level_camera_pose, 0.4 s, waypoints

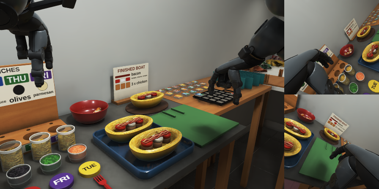R 264 211 645, -1 100 2, -45 -3 89, 51, tips 17 0 124, 28 92 125, 6 44 75, -13 40 66. L -214 93 446, -6 98 16, 29 17 -94, 75, tips 17 -1 124, 28 -93 125, 6 -92 125, -13 -40 66. Base. Camera 392, 0 31 95, 100 -1 0
R566553411499600502455497589051t500500500i500500500m500500500r500500500 L446523362494598516529517406075t500500500i500500500m500500500r500500500 B500500500

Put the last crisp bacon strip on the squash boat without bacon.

done
